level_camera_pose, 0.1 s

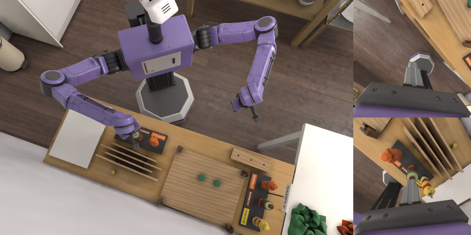R -211 1079 178, 0 100 0, -80 0 -59, 0. L 288 1048 286, 0 100 -1, -96 0 -29, 0. Base. Camera 1303, 0 97 23, 100 0 0
R447770294500600500420500441000 L572762321500600499404500471000 B500500500

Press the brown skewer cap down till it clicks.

R447771294500600500420500440000 L572762322
